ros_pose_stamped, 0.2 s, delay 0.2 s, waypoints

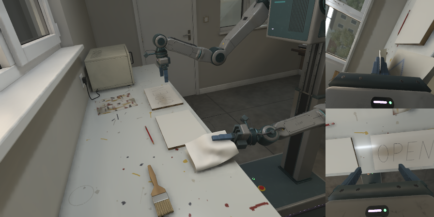R 725 -240 184, 0 0 -100, 0 -100 0, 110. L 653 283 70, 98 -18 6, -1 -35 -94, 2. Camera 949 892 565, -15 -88 -45, -97 22 -11
right_pose: {position: {x: 0.7253, y: -0.2396, z: 0.1838}, orientation: {x: 1.000, y: 0.000, z: 0.000, w: 0.001}}
right_gripper: {position: 0.1100}
left_pose: {position: {x: 0.6533, y: 0.2832, z: 0.0702}, orientation: {x: -0.523, y: 0.441, z: -0.634, w: 0.359}}
left_gripper: {position: 0.0017}

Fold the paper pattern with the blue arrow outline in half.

right_pose: {position: {x: 0.7255, y: -0.2388, z: 0.1838}, orientation: {x: 1.000, y: 0.000, z: 0.001, w: 0.001}}
left_pose: {position: {x: 0.6536, y: 0.2745, z: 0.0630}, orientation: {x: -0.508, y: 0.464, z: -0.614, w: 0.386}}
left_gripper: {position: 0.0003}
